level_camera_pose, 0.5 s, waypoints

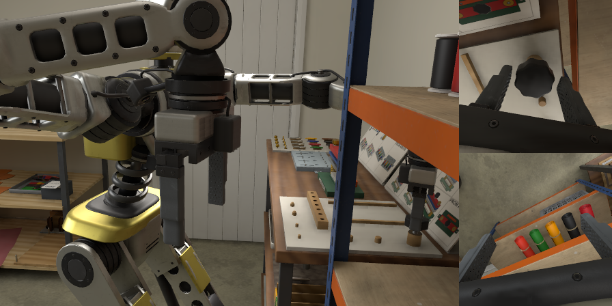R -33 178 432, 0 100 0, 33 0 94, 110. L 402 332 786, 0 100 0, -47 0 -88, 59. Base. Camera 399, 0 24 97, 100 -2 0
R492545358500600500533500594110 L600583446500600500453500412059 B500500500

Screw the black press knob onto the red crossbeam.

L600582446500600500453500412034
